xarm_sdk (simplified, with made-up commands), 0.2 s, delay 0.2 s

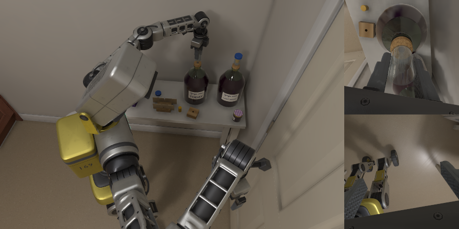R 313 -344 512, 0 0 -100, 0 -100 0, 110. L 588 386 346, 0 0 -100, 78 62 0, 32. Camera 94 -516 1221, 20 55 -81, 93 -37 -2
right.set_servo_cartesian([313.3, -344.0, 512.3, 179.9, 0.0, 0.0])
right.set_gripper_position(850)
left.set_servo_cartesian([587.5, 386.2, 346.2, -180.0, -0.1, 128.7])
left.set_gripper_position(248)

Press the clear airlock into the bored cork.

right.set_servo_cartesian([313.4, -343.8, 512.3, 179.9, 0.0, -0.1])
left.set_servo_cartesian([587.7, 386.2, 322.1, -180.0, -0.1, 128.7])
left.set_gripper_position(191)
